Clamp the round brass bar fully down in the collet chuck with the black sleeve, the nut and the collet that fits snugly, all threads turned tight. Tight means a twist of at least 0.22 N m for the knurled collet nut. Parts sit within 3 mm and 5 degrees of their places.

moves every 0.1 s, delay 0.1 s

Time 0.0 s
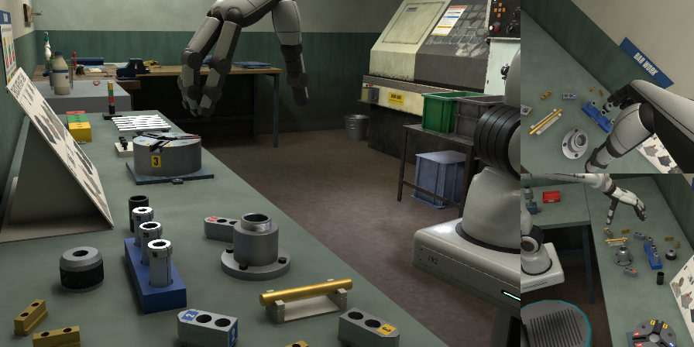C515 R499522436499600500415499447136t521485675i530648677m506649678r482650673l460647646e627457473

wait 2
Ri501500500m501500500r500485502l500497502
Ri503500500m502500500r501441491l502469509
Rm503500500r502416458l509424494
Ri503501500r503428424l511413455
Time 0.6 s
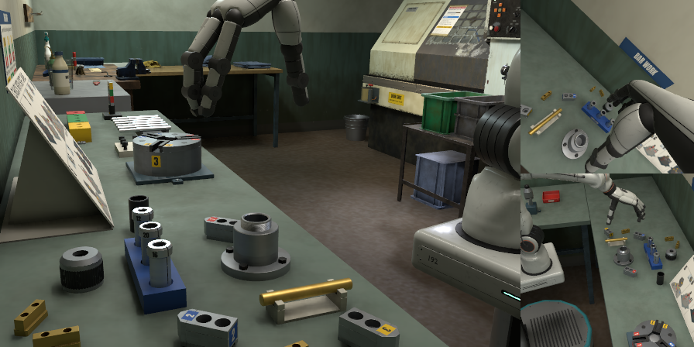C515 R499522436499600500415499447136t521485675i532648677m508649678r483591662l463611655e627457473

Rr501466433l506444432
Rr501493464l502483451
Rr501500491l501500480
Ri500499500r501500497l501501493
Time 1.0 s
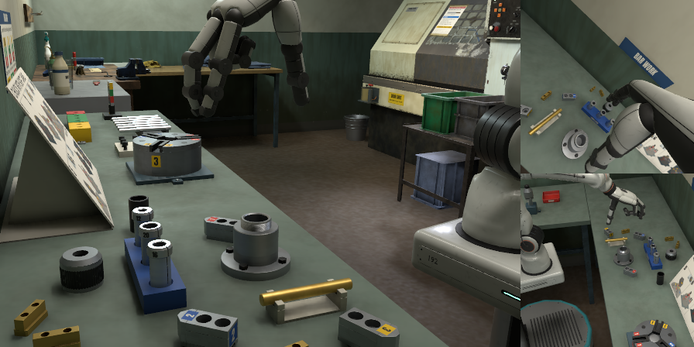C515 R499522436499600500415499447136t521484675i534648677m509649678r485557596l469554590e627457473

R497502503t500506502i500494501m500494500l501501494
R492506506t500511502i500489501m500488500
R483513513t500511501i500492499m500488500
R474520519t500511500i500496498m500488500
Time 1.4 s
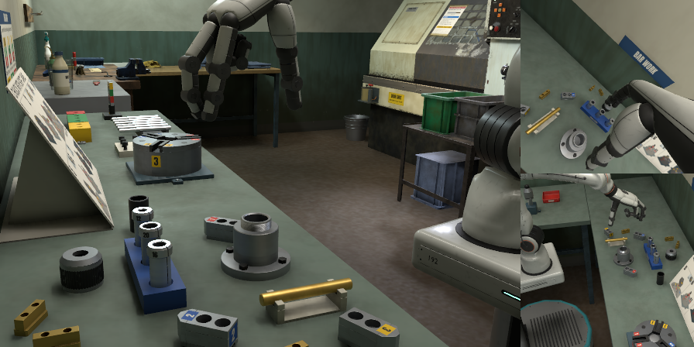C515 R496525439499600500415499447121t522494677i534635680m509639678r486557594l470555585e623456472

R467525525t500509499i500495498m500488500
R464527526t500511500i500490500m500488500
R463528527t500512500i500488500m500488500
R464528527t500512500i500487500m500488500
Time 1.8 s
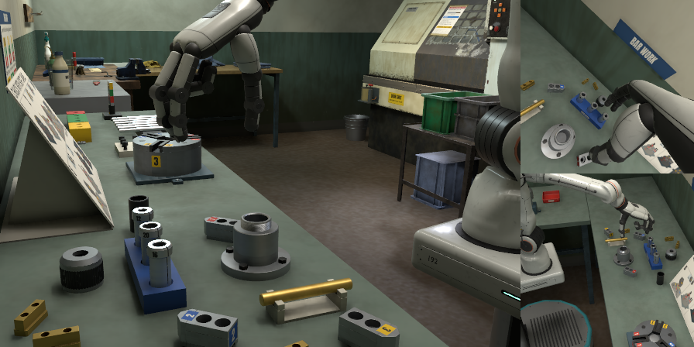C515 R480536450500600500415500447097t522507677i533625678m509624678r486557594l470555585e607456471

R464527528t500511500i500488500m500488500
R464527527501500501500t500510500i500488500m500488500
R463528527t500510500i500488500m500488500
R463528527t500510500i500489500m500495500
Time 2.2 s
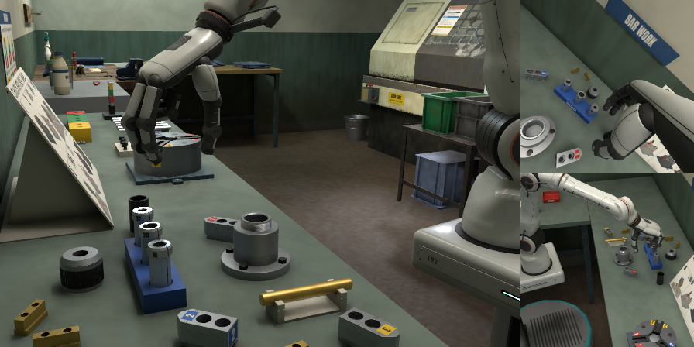C515 R464548462501600500416501446068t522520677i533610678m509609678r486557594l470555585e588460474

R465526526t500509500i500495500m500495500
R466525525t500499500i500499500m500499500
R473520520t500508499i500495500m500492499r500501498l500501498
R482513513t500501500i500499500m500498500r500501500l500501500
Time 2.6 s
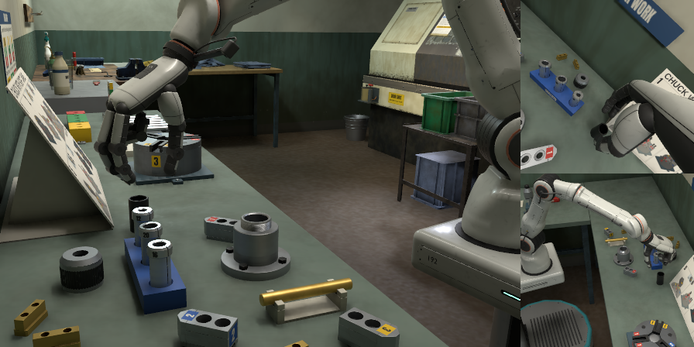C515 R450560473501600500416501446057t522526677i533604678m509604678r486557593l470555584e572467478

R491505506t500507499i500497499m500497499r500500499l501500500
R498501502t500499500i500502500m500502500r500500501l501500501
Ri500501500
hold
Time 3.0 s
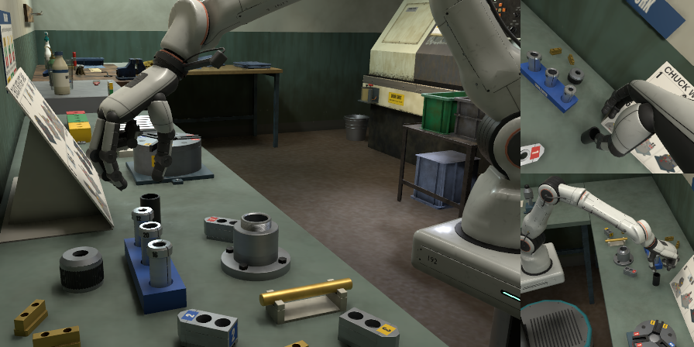C515 R447561475500600501415500447051t522530676i533603678m509602677r486557593l470556584e570468479

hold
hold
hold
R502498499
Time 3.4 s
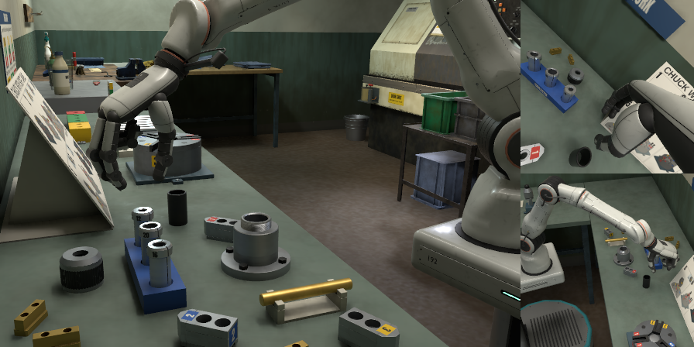C515 R447561475500600501415500447052t522529676i533603678m509603677r486557594l470556584e570468479

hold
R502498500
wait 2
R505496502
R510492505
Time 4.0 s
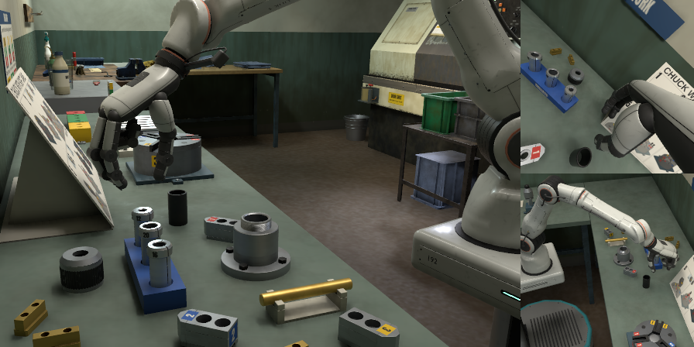C515 R448561475500600501415500447052t522529676i533603678m509603677r486557594l470556585e571467479

R519487511
R526487515
R528496515500499500500
R526507513
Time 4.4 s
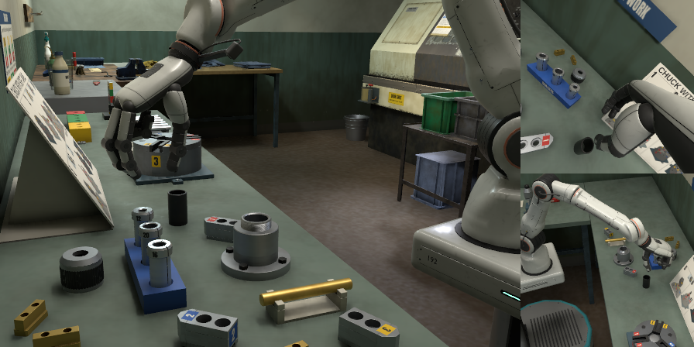C515 R456557480499600501416499447052t522529676i533603678m509603677r486557594l470556585e579463479

R519514509
R512517507
R506516503
R503516501
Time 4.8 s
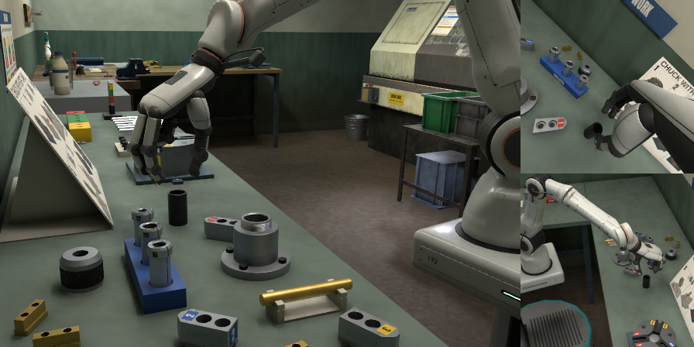C515 R463563483499600501416500446052t522529676i533603678m509603677r486557594l470556585e581463480

R502515500
R501515500
R501513500
R501510500
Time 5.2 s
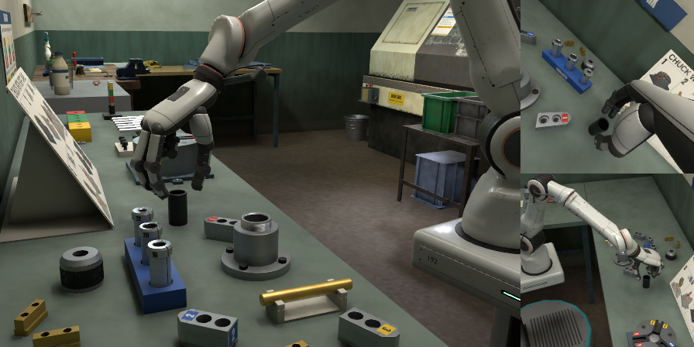C515 R463570483500600501416500446052t522529676i533603678m509603677r486557594l470556585e579464481

R501505500
R501501500
hold
hold
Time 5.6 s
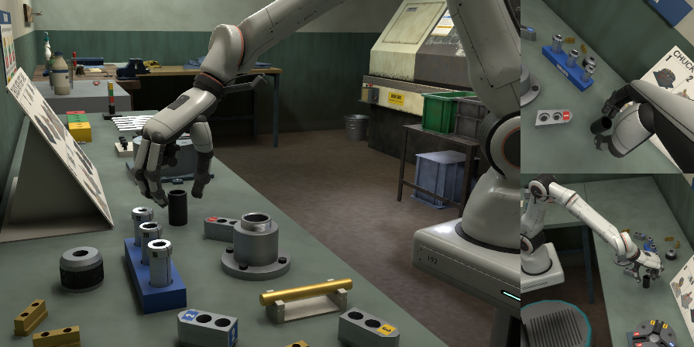C515 R464572483500600501416500446052t522529676i533603678m509603677r486557594l470556585e578464481

Rt500502500i500498500m500498500
Rt500504500i500496500m500496500
Ri500496500
Rt500504500i500496500m500496500
Rt500503500i500496500m500496500
Rt500503500i500496500m500496500
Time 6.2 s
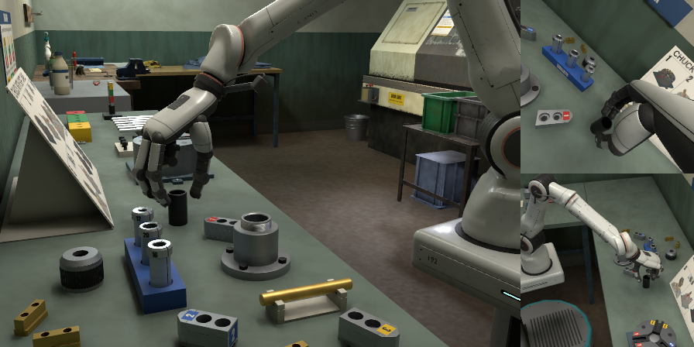C515 R463572483500600501416500446043t522534676i533598678m509598677r486557594l470556585e579464481

Rt500503500i500496500m500496500
Rt499503500i500496500m500496500
Rt499503500i500496500m500496500
Rt500503500i500495500m500501500
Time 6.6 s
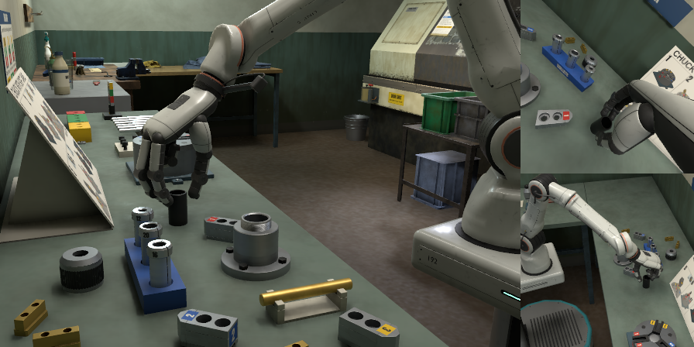C515 R463572483500600501416500446035t521537676i533594678m508593678r486557594l470556585e579464481

Rt500504500i500495500
Rt500504500i500501500
Rt500499500i500499500m501500500
Rt501508498i499495499m500495499r500500498l500500498
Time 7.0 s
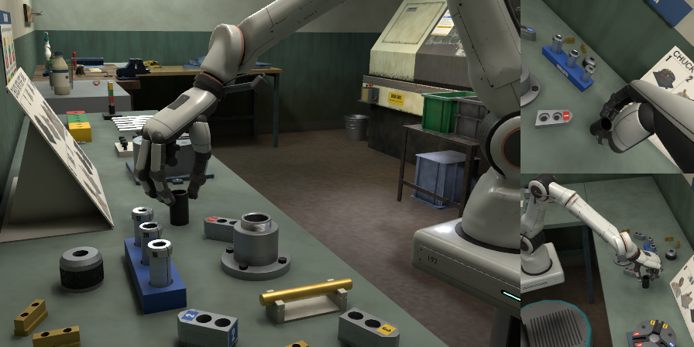C515 R463572483500600501416500446032t521540677i534591678m509595678r486557594l470556585e579464481

Rt502517495i499489497m500491497r500500496l500500496
Rt502524493i498487496m499489496r500500496l501500496
R501498500r500500496l501501496
R501492500t502516496i498491497m500494498r500500496l501501496
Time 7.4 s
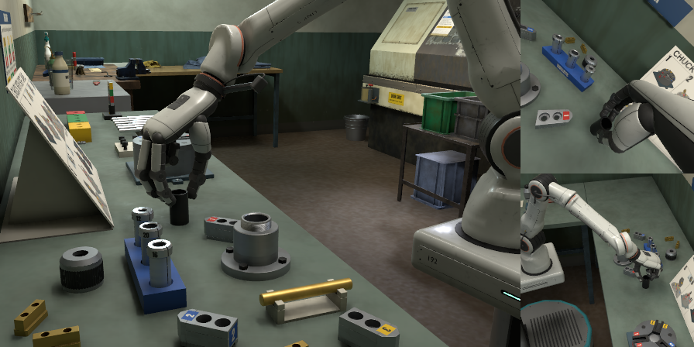C515 R464572483500600501416500446027t521542676i534590678m509591677r486557590l470556581e579464481

R501484499t502515496r500501496
R504473496500498501500t503517495i499490497m500493498r500501496l500501497
R509465490500495500500t502516496m500494498r500501496l500501497
R517463481500490500500t502518495m500493498r500501496l500501497
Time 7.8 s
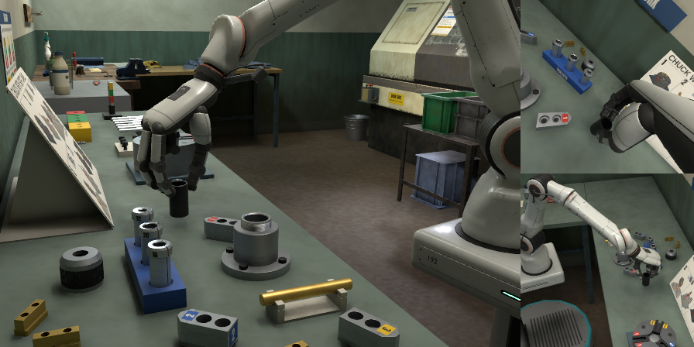C515 R465564482499600501417499444027t521542676i534590678m509591677r486558585l470557577e583462480

R524466472500485500500t502520495i498488497m500492497r499501496l500501497
R529473465500483500500t503522494m499491497r499501497
R532479463500483499500i498487496r499502498l500501498
R533484461499484498500
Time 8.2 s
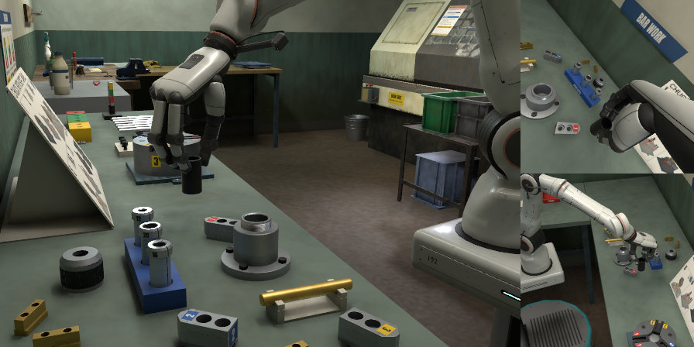C515 R475551470498600502431499427027t521543676i534590678m509591677r486559580l469559573e593458475

R533485461499484499500r500502499
R534487461499483499500
R534489460499483499500
R532496462499484498500
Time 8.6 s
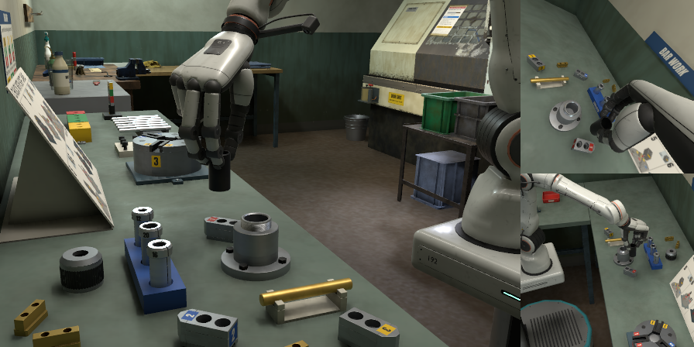C515 R489546453497600501451500413026t521542676i534589678m508591677r486561580l469559572e603457472

R530502466499485498500
R522507475499489499500
R513507485499493499500
R506505494
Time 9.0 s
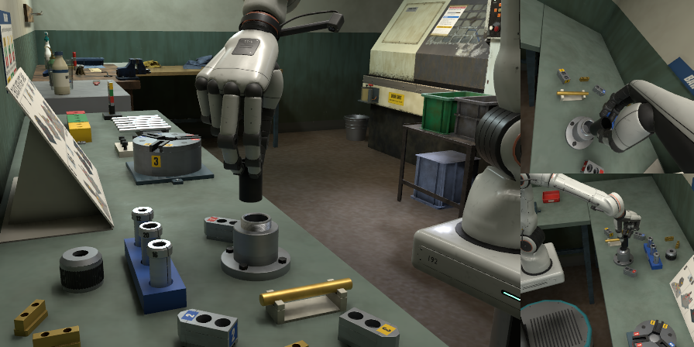C515 R499547440498600501468500405026t521542676i534589678m508591677r486561579l469559572e606456471

R502502498499499499500
hold
R501499500
hold
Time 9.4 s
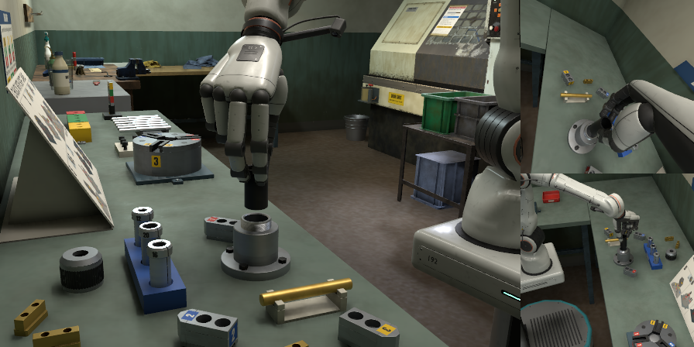C515 R500548439498600500470500405026t521542676i534589678m508591677r486561579l469559572e605456471

hold
hold
R500499501
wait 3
R501503500
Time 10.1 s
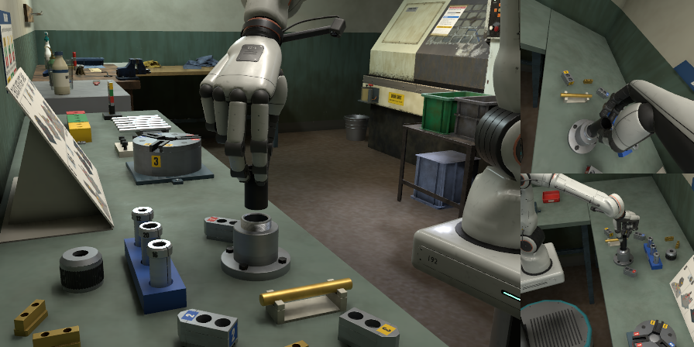C515 R500548439499600500470500405026t521542676i534589678m508591677r486561579l469559572e605456471

R501507500
R501509500
R500508500
R500507501
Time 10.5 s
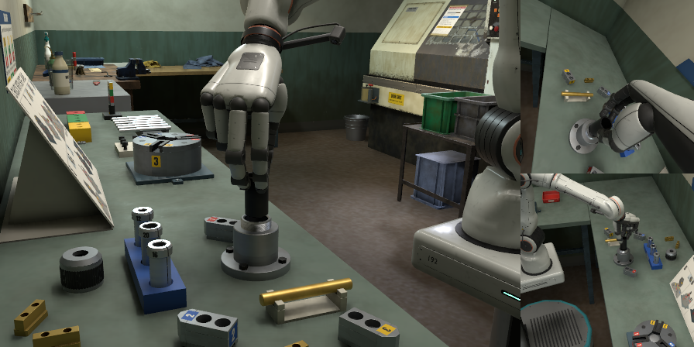C515 R500552439499600500470500405026t521542676i534589678m508591677r486561579l469559572e604456471

R501507501
R501509500
R501512500
R501514500
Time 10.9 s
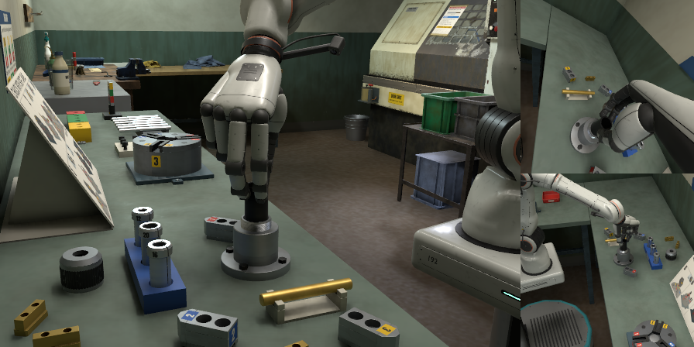C515 R500556439499600500470500405026t521542676i534589678m508591677r486561579l469559572e602457471

R500514500
R500513500
R501510501
R501505501
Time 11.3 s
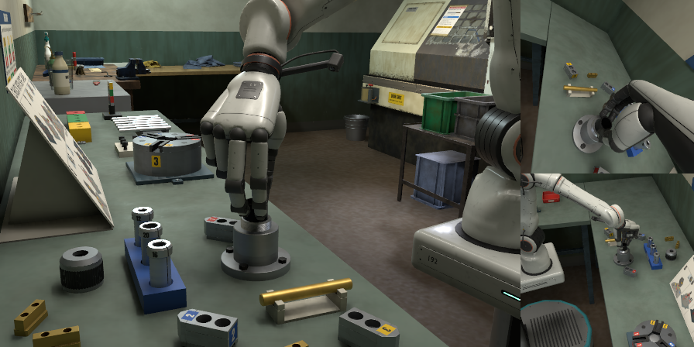C515 R500562439499600500470500405026t521542676i534589678m508591677r486561579l469559572e600457471

Ri497486495m500490496
hold
hold
Rt502511497i499493498m500495498
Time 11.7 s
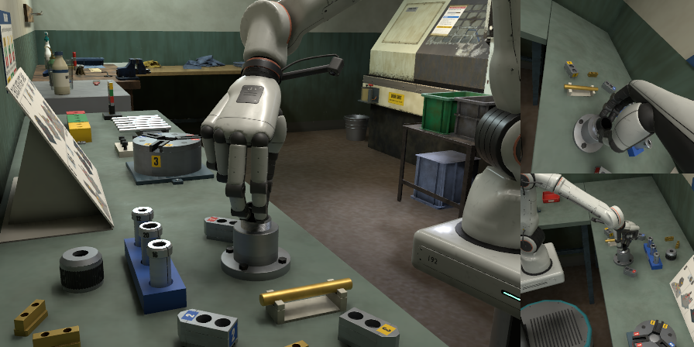C515 R500563439499600500470500405026t521542676i534589678m508590677r486561579l469559572e600457471

Rt500501500i501500500m500501500
Rt500499500i500501500
Rt500499500i500502500m500502500
Rt500499500i500502500m500502500
Rt500498500i500503500m500503500
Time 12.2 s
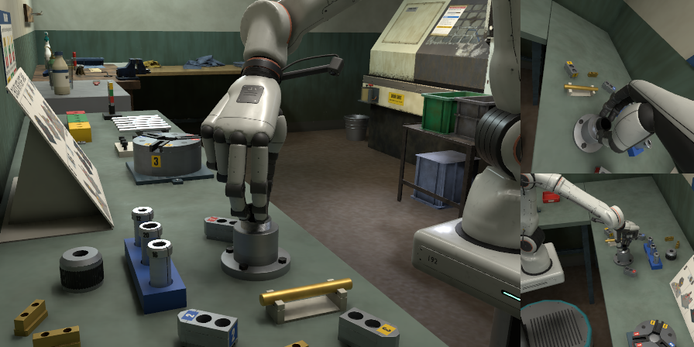C515 R500563439499600500470500405031t521540676i534591678m508593677r486561579l469559572e600457471

Rt500492500i500509500m500508500r500500504l501498504
Rt500493500i499508500r500498505l500498504
Rm500505501r500497510l501497508
Rl500499505
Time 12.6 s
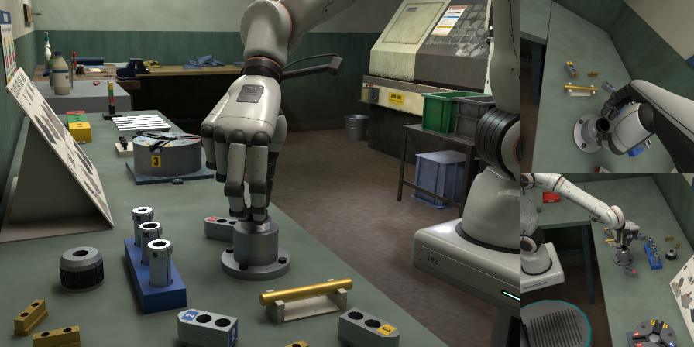C515 R500563439499600500470500405045t521533676i534600678m508600677r486559584l469557576e600457471

Rr500500505l501500505
Rr500500503l501500502
Rr500500503l501500502
Rl500500502
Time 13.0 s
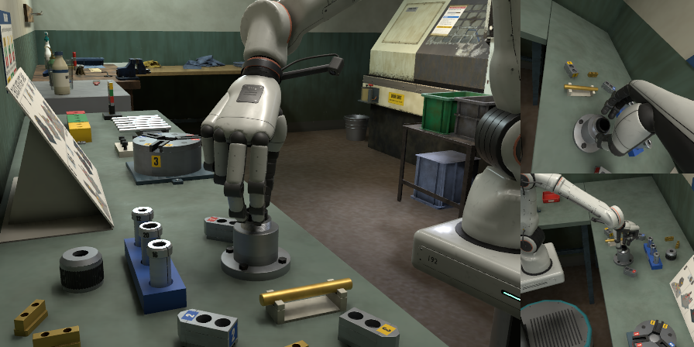C515 R500563439499600500470500405047t521532676i534600678m508601678r486558591l470556582e600457471

Rr500499502l500500502
R501496500
R501489500l501499501
R495480496l501499501
R486473488500502500500
